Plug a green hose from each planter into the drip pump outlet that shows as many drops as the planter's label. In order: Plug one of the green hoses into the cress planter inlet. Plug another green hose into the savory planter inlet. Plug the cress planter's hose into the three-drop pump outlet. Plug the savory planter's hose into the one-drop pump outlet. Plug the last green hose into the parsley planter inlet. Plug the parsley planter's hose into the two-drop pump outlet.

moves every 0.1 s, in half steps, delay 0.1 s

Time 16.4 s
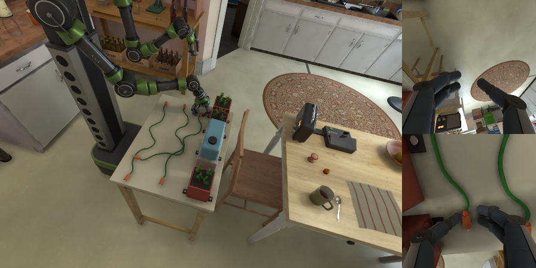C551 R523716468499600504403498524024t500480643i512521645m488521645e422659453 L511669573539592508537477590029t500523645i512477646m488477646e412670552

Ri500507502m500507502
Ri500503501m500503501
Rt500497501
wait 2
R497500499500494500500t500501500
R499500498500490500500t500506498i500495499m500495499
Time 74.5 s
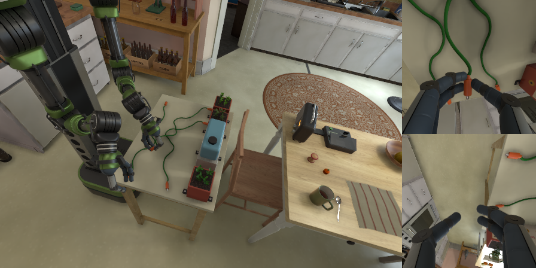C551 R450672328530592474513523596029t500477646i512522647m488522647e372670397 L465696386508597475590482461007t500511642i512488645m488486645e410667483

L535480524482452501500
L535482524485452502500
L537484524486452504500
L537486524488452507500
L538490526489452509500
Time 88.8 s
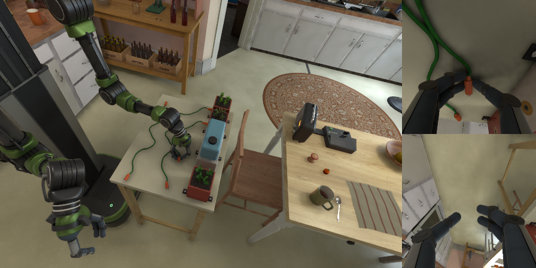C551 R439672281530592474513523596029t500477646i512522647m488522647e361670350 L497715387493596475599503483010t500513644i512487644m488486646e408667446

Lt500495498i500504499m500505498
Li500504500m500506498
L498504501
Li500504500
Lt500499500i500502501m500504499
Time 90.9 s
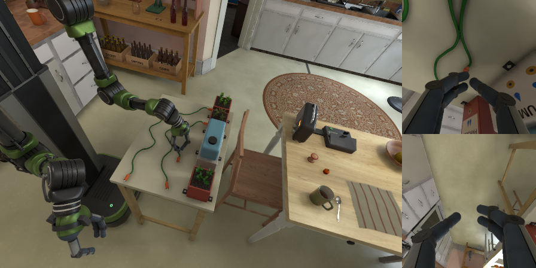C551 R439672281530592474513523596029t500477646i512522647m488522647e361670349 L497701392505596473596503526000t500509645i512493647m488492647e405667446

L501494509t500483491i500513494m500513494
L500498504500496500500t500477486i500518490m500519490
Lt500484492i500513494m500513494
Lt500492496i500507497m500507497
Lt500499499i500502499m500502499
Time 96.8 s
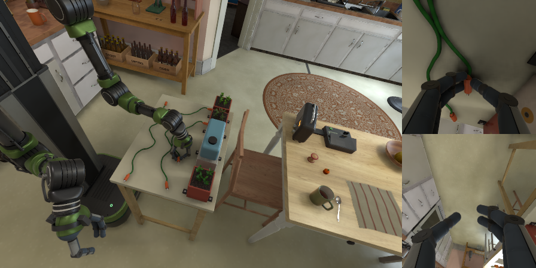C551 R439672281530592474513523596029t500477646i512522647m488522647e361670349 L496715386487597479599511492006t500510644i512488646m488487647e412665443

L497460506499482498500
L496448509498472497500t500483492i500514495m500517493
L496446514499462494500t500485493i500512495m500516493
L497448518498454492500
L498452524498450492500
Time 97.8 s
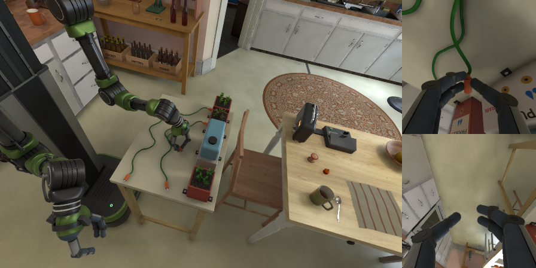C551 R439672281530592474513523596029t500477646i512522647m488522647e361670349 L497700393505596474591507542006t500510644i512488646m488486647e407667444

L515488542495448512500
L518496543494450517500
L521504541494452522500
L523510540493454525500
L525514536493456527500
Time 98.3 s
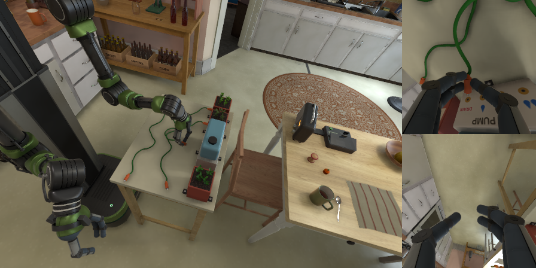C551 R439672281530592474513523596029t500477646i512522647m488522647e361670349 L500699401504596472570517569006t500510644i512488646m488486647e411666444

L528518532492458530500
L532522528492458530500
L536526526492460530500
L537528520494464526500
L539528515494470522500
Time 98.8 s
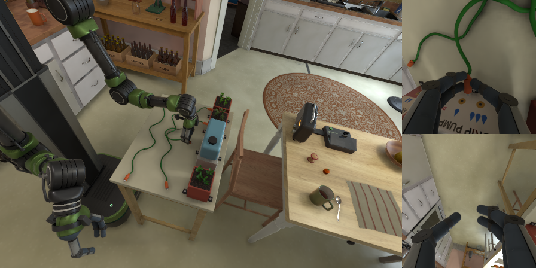C551 R439672281530592474513523596029t500477646i512522647m488522647e361670350 L506703406494594466542533584006t500510644i512488646m488486647e422662442

L542524508497480515500
L540520502
L530512499
hold
hold
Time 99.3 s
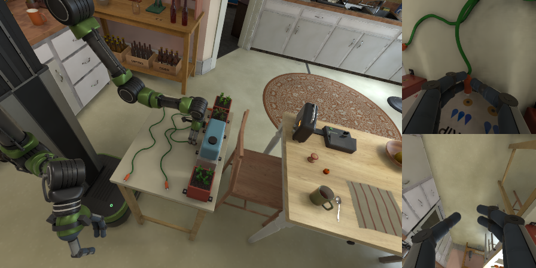C551 R439672281530592474513523596029t500477646i512522647m488522647e361670350 L514708407489593464530538588006t500510644i512488646m488486647e433656441

hold
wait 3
L504500500499500498500
L508500498
L512500497499498498500
L514500496499498498500
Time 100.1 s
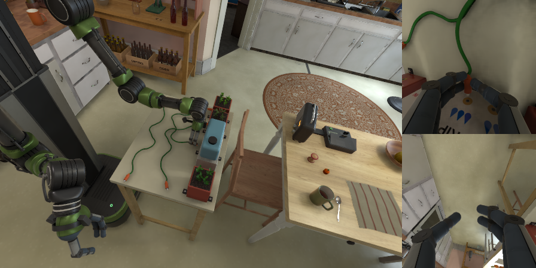C551 R439672281530592474513523596029t500477646i512522647m488522647e361670350 L515708407490593464530538588006t500510644i512488646m488486647e434656441

L514500496
L512500497
L511500498
L511498498
L511498498
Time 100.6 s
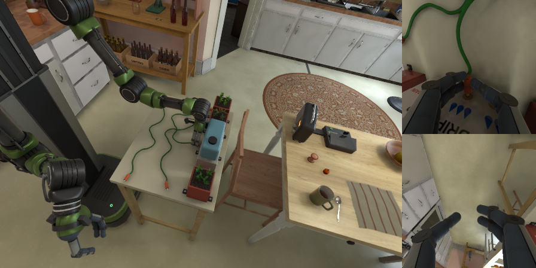C551 R439672281530592474513523596029t500477646i512522647m488522647e361670350 L518708406491593463529538588006t500510644i512488646m488486647e437654440

L512496497
L514498496t500483492i500514494m500517493
L516498495t500481491i500516493m500519492
L520498495t500479489i500517492m500521490
L522496494t500478488i500518491m500522489
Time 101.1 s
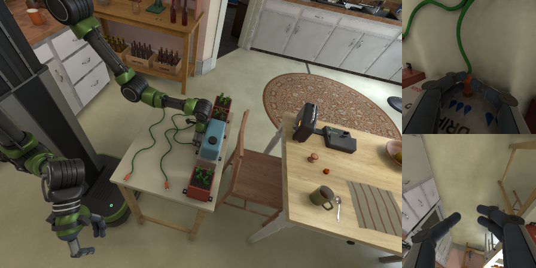C551 R439672281530592474513523596029t500477646i512522647m488522647e361670350 L519708406490593464529538588006t500510644i512488646m488486647e439652439

L525496495
L528496493500498496500m500522490
hold
L525496495
L517496497
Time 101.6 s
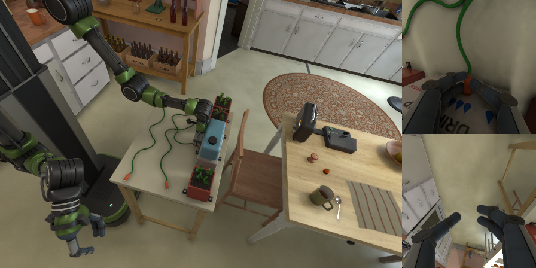C551 R438671281530592474513523596029t500477646i512522647m488522647e361670349 L520708406490593464529538588005t500509644i512488646m488486647e440651439

L509496499
L504496500
L500496500
L497498499
L496498500
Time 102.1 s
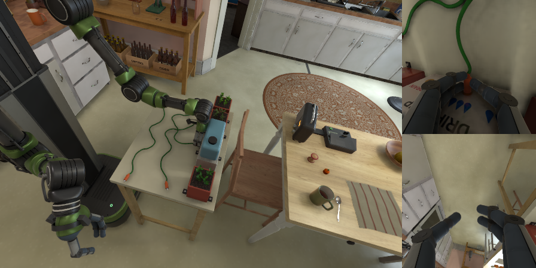C551 R439672281530592474513523596029t500477646i512522647m488522647e361670349 L520708406491593464530537588005t500509644i512488646m488486647e439652439

L496498500
hold
hold
Lt500481490i500516493m500520491
Lt500486493i500512495m500517493
hold
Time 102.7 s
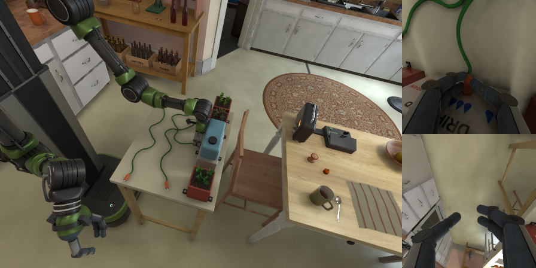C551 R439672281530592474513523596029t500477646i512522647m488522647e361670350 L520708406492593464529537588006t500510644i512489646m488486647e438653439

hold
Lt500491496i500507497m500511495
L498498501t500501500i500499500m500502498
Lt500509502i500493501m500496499
Lt500510502i500492501m500495500
Lt500510502i500493501m500495500
Lt500504500i500497500m500497500
Lm500499500
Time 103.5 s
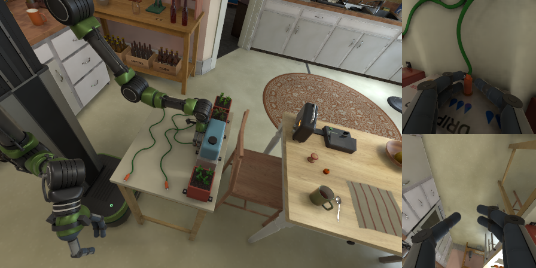C551 R439672281530592474513523596029t500477646i512522647m488522647e361670350 L520708406491593464529537588021t500520646i512481647m488482647e438653439

Lt500499500
L498496501t500499500
L499486505
L496472509
L484458509501504495500
L472446504504508491500
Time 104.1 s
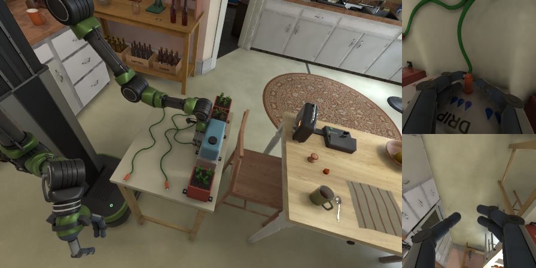C551 R439672281530592474513523596029t500477646i512522647m488522647e361670350 L520707406492593464529537588023t500520646i512481647m488481647e438653440

L457446493508514482500
L449450479512518472500t500503500i500497500m500497500
L443462466515520466500
L443470457515522461500
L446478450515524461500
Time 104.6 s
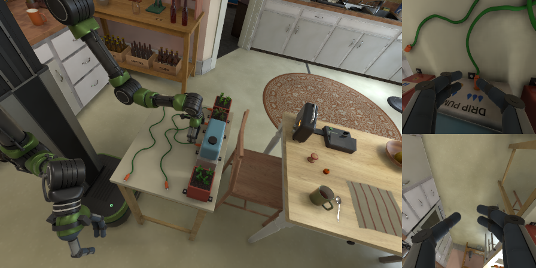C551 R439672281530592474513523596029t500477646i512522647m488522647e361670350 L513697404501595469541527587026t500522646i512479647m488479647e428659440

L447482448515528461500
L448486442513530462500
L451490438512534465500
L452494433510536469500
L452496428510540473500
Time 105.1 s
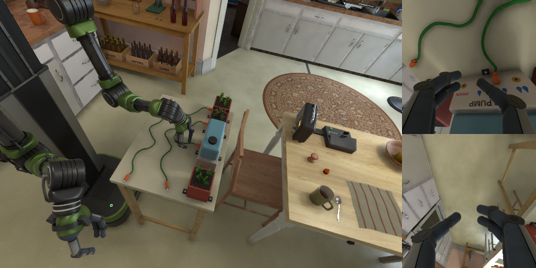C551 R439672281530592474513523596029t500477646i512522647m488522647e361670350 L503694393521595477561506579029t500523646i512478647m488478647e412665440

L453498426511544482500
L455500422510546490500
L459502420511546498500
L461506421513546506500
L465506419514546513500
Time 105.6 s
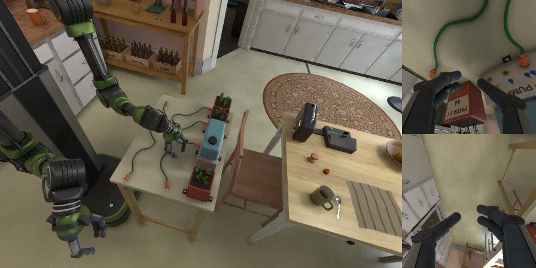C551 R439672281530592474513523596029t500477646i512522647m488522647e361670349 L494694378525594477581492557029t500523646i512478647m488478647e406666439

L467508419518544515500
L469510418519542517500
L471512417522540518500
L475516420521536516500
L479520424520530514500
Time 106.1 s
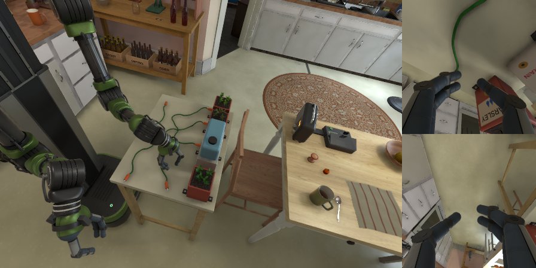C551 R439672281530592474513523596029t500477646i512522647m488522647e361670349 L488696362510598483595496530029t500523646i512478647m488478647e411662430

L485526435515524510500
L492530449510516506500
L496524470
hold
hold
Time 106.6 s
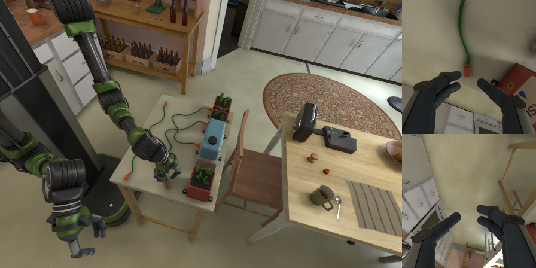C551 R439672281530592474513523596029t500477646i512522647m488522647e361670350 L485701350501600493599500514029t500523646i512478647m488478647e415657420

hold
hold
L498512504499496503500
L494526506501492506500
L493540508503488510500
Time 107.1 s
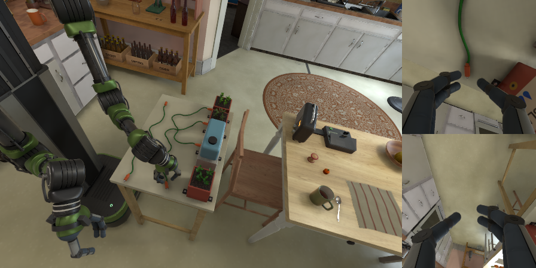C551 R439672281530592474513523597029t500477646i512522647m488522647e361670350 L485703349501600493599500515029t500523646i512478647m488478647e415657419

L493548508502486511500
L495550507503486510500
L495550507502488508500
L496542505
L498532504
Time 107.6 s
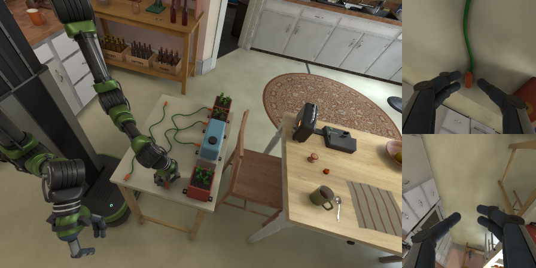C551 R439672281530592474513523596029t500477646i512522647m488522647e361670350 L484712350495600495597506523029t500523646i512478647m488478647e417656418

L498518501
L498508501
hold
Lt500497500i500504500m500504500
Lt500495499i500504499m500504499
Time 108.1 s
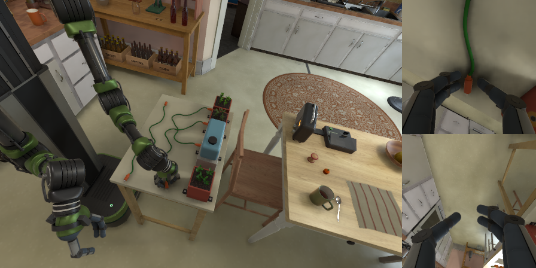C551 R439672281530592474513523596029t500477646i512522647m488522647e361670350 L484715350495600495597507524028t500523645i512478647m488478647e417655417

Lt500488496i500509497m500509497
Lt500482493i500513495m500514495
Lt500487495i500510497m500511497
L499502503t500508504i500495503m500496503
L499504503t500505503i500497502m500498501
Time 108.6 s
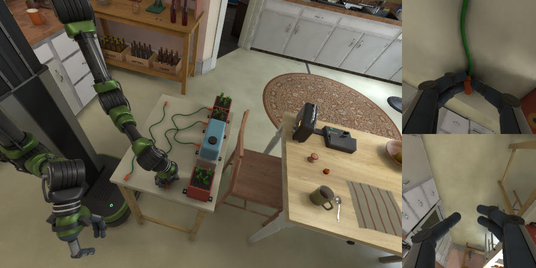C551 R439672281530592474513523597029t500477646i512522647m488522647e361670350 L484716350494600495597507524007t500511642i512487644m488486645e417655417

L499506503t500494498i500505499m500506498
Lt500483492i500515494m500516494
Lt500480490i500517493m500517493
hold
hold
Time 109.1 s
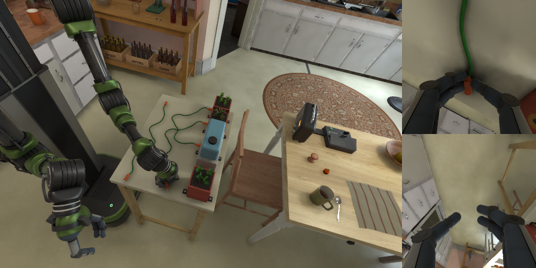C551 R439672281530592474513523596029t500477646i512522647m488522647e361670350 L484716350494600495597507524007t500510642i512488645m488486645e417655417

L499484505m500516493
L500464507497498499500
L503440512494490494500
L504426519490482490500
L506420531486472483500
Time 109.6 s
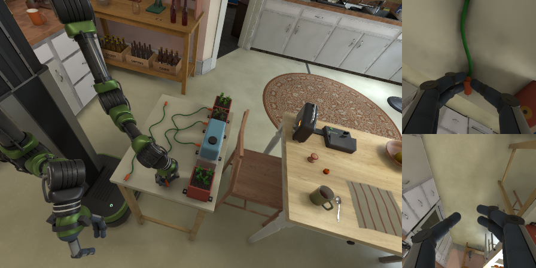C551 R439672281530592474513523597029t500477646i512522647m488522647e361670349 L484711351496600493596506527006t500510642i512488645m488486645e417656418

L510422541481466479500
L513430550480462477500
L518440559480460477500
L521450569480458481500
L526460577482456485500
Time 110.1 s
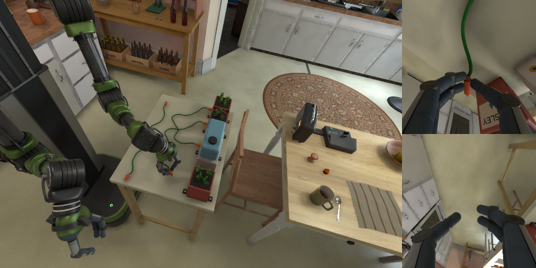C551 R439672281530592474513523597029t500477646i512522647m488522647e361670350 L487697359513597481587498548006t500510642i512488645m488486645e412661426

L530470584487454494500
L532482588492452502500
L534494587497452511500
L536506586502454520500
L537516580503456526500
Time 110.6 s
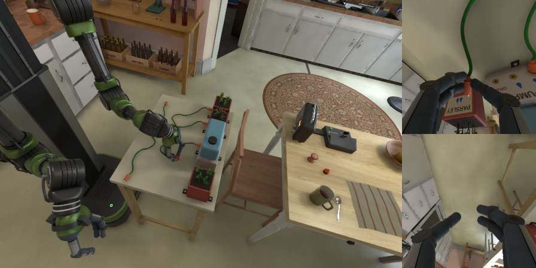C551 R439672281530592474513523596029t500477646i512522647m488522647e361670349 L494692375520596480568501573006t500510642i512488645m488486645e411663432

L538524578506458531500
L542536573506460531500
L544546569506464531500
L548556560505470525500
L549558548504478519500
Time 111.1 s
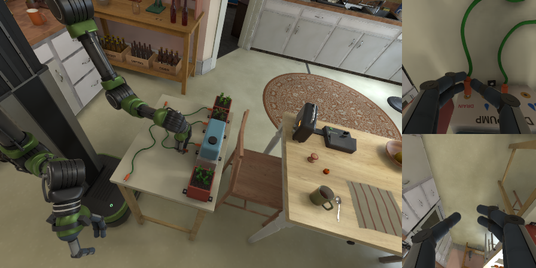C551 R439672281530592474513523596029t500477646i512522647m488522647e361670350 L502699390505599487544509589006t500510642i512488645m488486645e421659431

L546550531
L540538516
L527522507
hold
hold
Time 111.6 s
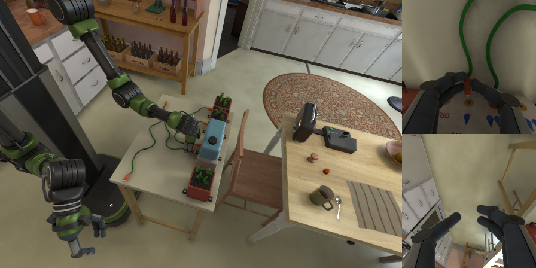C551 R439672281530592474513523596029t500477646i512522647m488522647e361670350 L510708395500599489537511592006t500510642i512488645m488486645e430655431

L501500502
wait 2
L503498501499498494500
L506498499497498490500
L510498497495498484500
L510498497495498484500
